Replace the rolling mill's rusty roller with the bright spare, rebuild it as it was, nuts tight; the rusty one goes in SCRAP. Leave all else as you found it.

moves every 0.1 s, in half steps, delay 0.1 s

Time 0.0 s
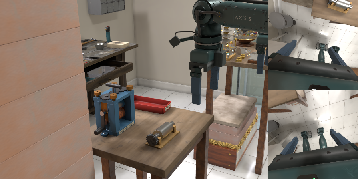C521 R616594531501600500556499583110e676549575 L542583443500600500556500583110e593534388

hold
R500496500 L500496500
R500488500e500488500 L500486500e500488500
R500474500e500474500 L500474500e500472500
R500462500e500462500 L500464500e500462500
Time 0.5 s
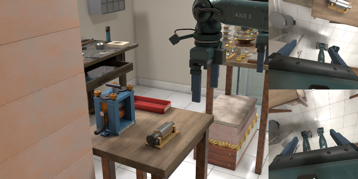C521 R616592531501600500556499583110e676548574 L542582443500600500556500583110e593532388

R500456500e500458498 L500456500e500458500
R500450500e500454498 L500448500e502456502
R500454500e500458498 L500454500e502458500
R500458500e500460500 L500460500e500460500
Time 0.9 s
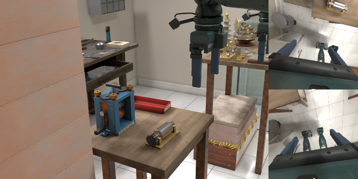C521 R616581531500600500556499583110e676538574 L542570443500600500556500583110e593523388

R500460500e500460500 L500462500e500460500
R500464500e500462500 L500462500e500462500
R500464500e500464500 L500462500e500464500
R500464500e500464500 L500464500e500464500
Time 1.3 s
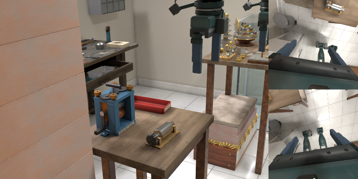C521 R616573531500600500556499583110e676529574 L542563443500600500556500583110e593514388

R500464500e500464500 L500464500e500462500
R500464500e500462500 L500464500e500462500
R500462500e500462500 L500462500e500462500
R500462500e500462500 L500464500e500462500
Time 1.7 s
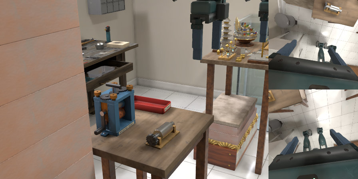C521 R616564531501600500556499583110e676521574 L542553443500600500556500583110e593506388

R500464500e500464500 L500464500e498464500
R500464500e500464500 L500464500e498464500
R500470500e500466502 L500470500e498464498
R500482500e500474502 L500482500e498472498
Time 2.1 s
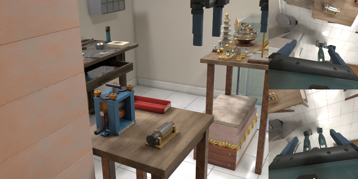C521 R616556531500600500556499583110e676513574 L542545443500600500556500583110e593498388

hold
hold
hold
hold
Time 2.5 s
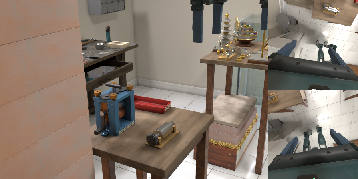C521 R616555531501600500556499583110e676510575 L542544443500600500556500583110e593494388

hold
B501500501
B505502508
B513504519
B522507532
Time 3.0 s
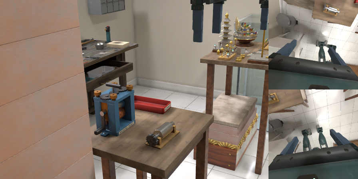C521 R615554530500600500555500583110e674509575 L542544442500600500555500583110e592494387

B530509543
B535511552
B541514560
B545516566
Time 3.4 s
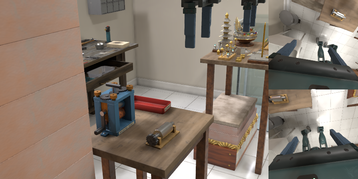C521 R594554524500600500544499590110e648509575 L533544427500600500544500590110e590494379

B548517571
B550517574
B551518576
B549518573
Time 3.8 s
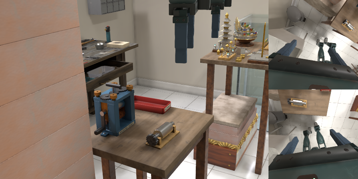C521 R560554506500600501524499597110e601509568 L521544398500600500524500597110e587494364

B547517571
B543515565
B539513559
B534511551
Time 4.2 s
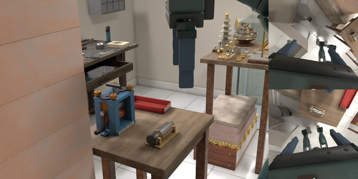C521 R531555481500600501502499600110e558509551 L516544367500600500502500600110e589494349

B527509540
B520506530
B512504518
B505501507
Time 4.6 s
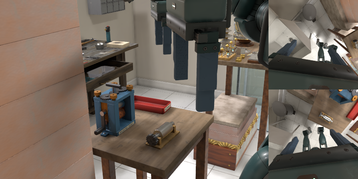C521 R516555463500600501489499599110e534509536 L517544349500600501489500599110e591494340

hold
hold
hold
hold
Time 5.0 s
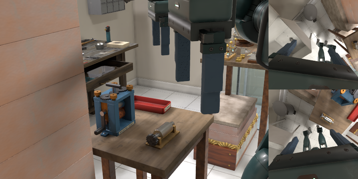C521 R515554462500600501488499599110e532509535 L517544348500600500488500599110e591494339

R491514521500544500460
R484526544500590500460
R480530554500608500460e518502547
R482530554500608498460e520500545
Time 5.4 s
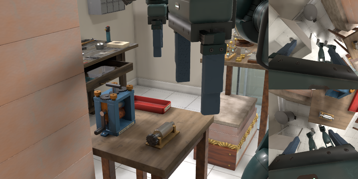C521 R513557467500600501522499598096e533510539 L517544347500600500488500599110e591494339

R482532554498610498460e522502544
R480532554500610500460e522504542
R480530554500612500500e521506539
R480530554500612500500e519506535
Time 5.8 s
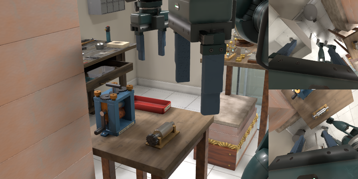C521 R509565479501600500587499549060e538511548 L517544347500600500488500599110e591495339

R480532554500610498500e520506533
R480532554500610498500e520508531
R480532554500612500500e520508531
R480532554500612500500e520510531
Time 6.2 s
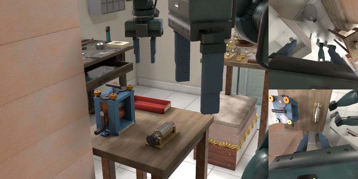C521 R505571491501600499594499467038e542512556 L517544348500600500488500599110e591494339

R480532554500612500500e518510527
R480532554500610500500e517510523
R480532554500612498500e515510520
R480530554500610498500e514510518
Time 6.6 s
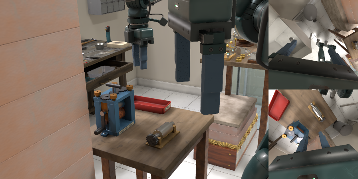C521 R500579503500600499536499407038e547515563 L517544348500600500488500599110e591494339

R480530554502612498500e514510518
R480530552502610500500e512514518
R482532554500610500500e511528522
R482534554500610500500
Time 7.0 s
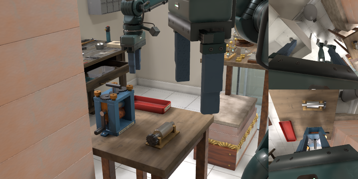C521 R497585513500600499463499407038e549517567 L517544348500600500488500599110e591494339

R480534554500612498500
R480534552500612498500e506528513
R486544542500610500500e503530510
R490552531500608500500e499518504
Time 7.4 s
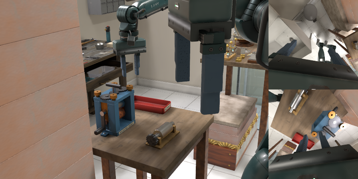C521 R492593526500600499403500477038e551523570 L517544347500600500488500599110e591494339

R493554517502604500500
R497552506500594498500
R500532502500558500500
hold
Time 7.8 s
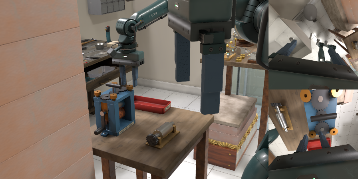C521 R490605531500600500415500553038e550527570 L517544347500600500488500599110e591494339

R500500500
hold
hold
hold
hold
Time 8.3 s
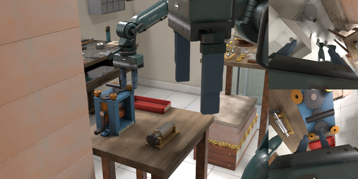C521 R490606531500600500420500560038e550528570 L517544348500600500488500599110e591494339

R501500494500500500462
R500500488
hold
R498500498500492500500
R498500498500454500500
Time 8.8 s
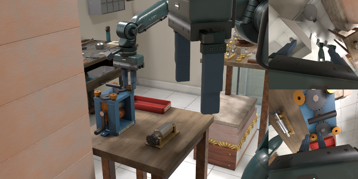C521 R490606530500600500420500560025e550528570 L517544348500600500488500599110e591494339

R498500498500414500500
R498500498500394500500e500500500
R498500498500390500500
R498500498500392500500
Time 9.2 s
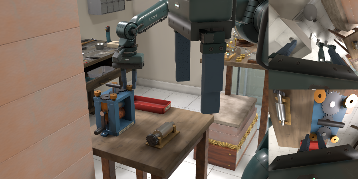C521 R490606530500600500402500520025e550528570 L517544348500600500488500599110e591494339

R498500498500392500500
R498500498500390500500e500500500
R498500498500392500500
R498500498500392500500
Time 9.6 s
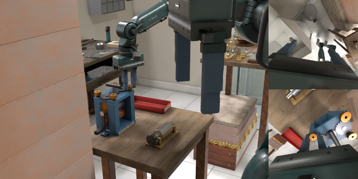C521 R491606530500600500419500442025e550529570 L517544348500600500488500599110e591494339

R498500498500390500500
R498500498500390500500
R498500498500392500500e498496498
R498500498500392502500
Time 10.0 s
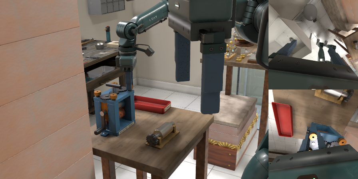C521 R491606530500600500498500400025e550531571 L517544348500600500488500599110e591494339

R498500498500390502500
R498500498500392500500
R498500498500390502500
R498500498500392502500e500500500
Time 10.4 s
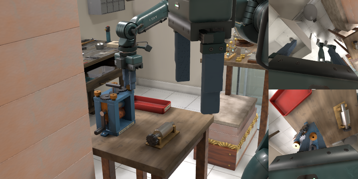C521 R491606530501600500572500430025e550531571 L517544348500600500488500599110e591494339

R498500498500390502500
R498500498500390502500
R498500498500390502500
R498500498500392502500e500500500
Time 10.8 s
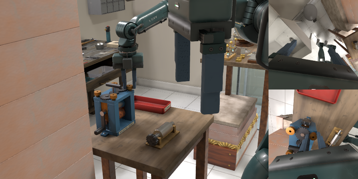C521 R490606530501600500600499495025e550532571 L517544348500600500488500599110e591494339

R498500498500392502500
R498500498500390502500
R498500498500392502500
R498500498500392502500e500498500
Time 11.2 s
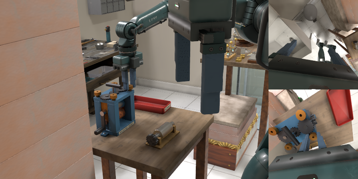C521 R490606530501600500564499577025e550532571 L517544348500600500488500599110e591494339

R498500498500392502500
R498500498500392502500
R498500498500400500500
R498500498500438500500
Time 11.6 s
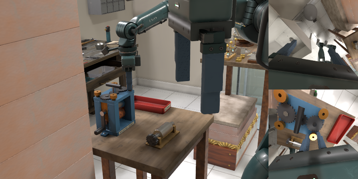C521 R490606530500600500497500600025e550532571 L517544348500600500488500599110e591494339

R498500498500478500500
hold
hold
R498500498500502500510
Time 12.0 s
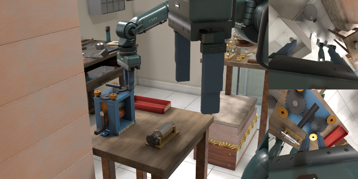C521 R490606530500600500460500592025e550533571 L517544348500600500488500599110e591494339

R498500498500502500508
hold
R502500500500500500500
R502500502500508500500
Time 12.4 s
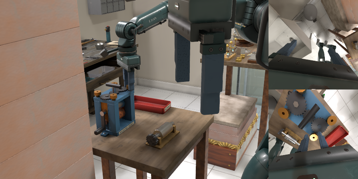C521 R490606529500600500460500592033e550533571 L517544347500600500488500599110e591494339

R500500502500546500500e502492500
R500500500500586500500
R500500500500604500500
R500500500500608500500
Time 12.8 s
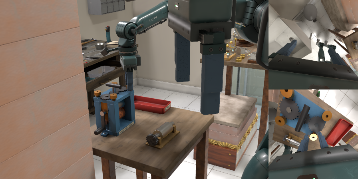C521 R490606530500600500483500599033e550532571 L517544348500600500488500599110e591494339

R500500500500606500500
R500500500498606500500e502490500
R500500500498608500500
R498498500500608500500
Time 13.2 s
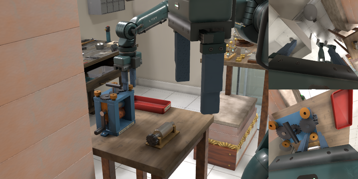C521 R490606529500600500561500580033e550532571 L517544348500600500488500599110e591494339

R500500500500606500500
R500500500500606500500
R500502500500606500500e498494498
R500502500500606500500
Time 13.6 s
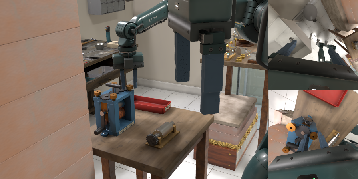C521 R490606530500600500600500509033e550532571 L517544348500600500488500599110e591494339

R500500498500608500500
R500500500500608500500
R500500500500608500500e498494498
R500500500500606500500
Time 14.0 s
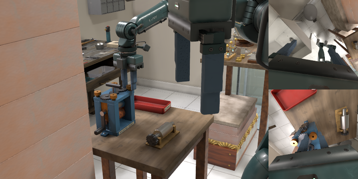C521 R490606529500600500567500426033e550531571 L517544348500600500488500599110e591494339

R500498500500606500500
R500500500500608500500
R500500500498608500500e502494500
R500500500498608500500
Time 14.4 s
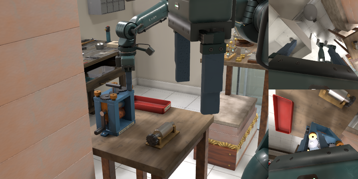C521 R490606529500600500502500400033e550530571 L517544348500600500488500599110e591494339

R500500500500608500500
R500500500500606500500
R500500500500608500500e498494498
R500500500500608500500
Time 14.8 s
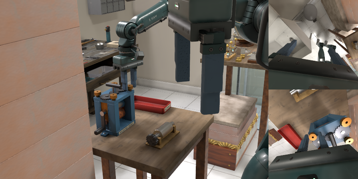C521 R490606529500600500421500438033e550530571 L517544348500600500488500599110e591494339

R500500500500606500500
R500500500500608498500e500492498
R500500500498608500500
R500500500500598500500
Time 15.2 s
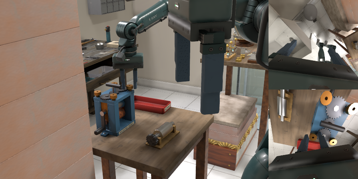C521 R490606530500600500401500516033e549528570 L517544348500600500488500599110e591494339

R500500500500562500500
R500500500500522500500
hold
hold
